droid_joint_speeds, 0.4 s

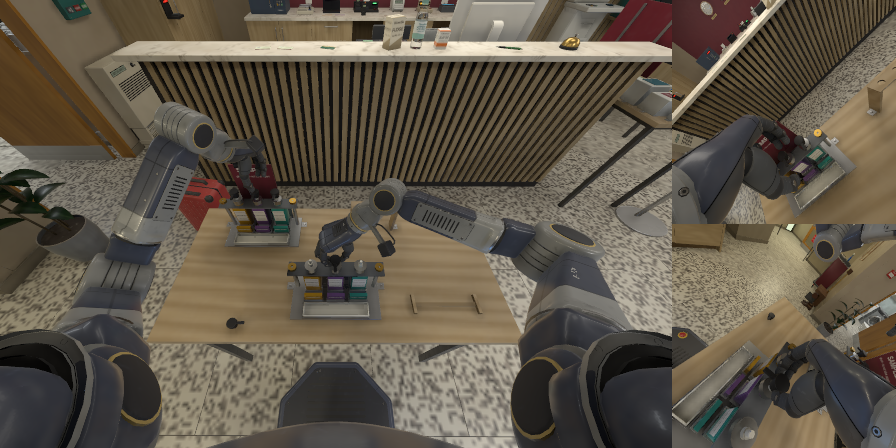R joints 33 69 -91 93 95 -62 -45, 404 3 185, 0 1 -100, -17 99 1, 21, tips 15 27 124, 24 63 125, 6 63 125, -10 42 56, -22 42 51. L joints 40 63 -51 92 45 -90 17, 577 219 314, 0 0 -100, -99 17 0, 48, tips 15 -15 124, 24 -78 126, 7 -78 126, -10 -40 66, -21 -39 59. Torso joints 647. Base. Head 0 52. Camera 107 0 721, 61 0 -79, 0 -100 0

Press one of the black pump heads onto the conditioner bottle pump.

[0.00, 0.05, 0.05, 0.05, 0.02, -0.04, 0.06, 0.94, 0.000, 0.000, 0.000, 0.000, 0.000, 0.000, 0.000, 0.000, 0.000, 0.000, 0.000, 0.000, 0.000, 0.000, 0.000, 0.01, 0.00, 0.00, 0.02, 0.00, -0.01, 0.01, 0.50, 0.000, 0.000, 0.000, 0.000, 0.000, 0.000, 0.000, 0.000, 0.000, 0.000, 0.000, 0.000, 0.000, 0.000, 0.000, 0.001, 0.000, 0.000, 0.000, 0.00, 0.00]
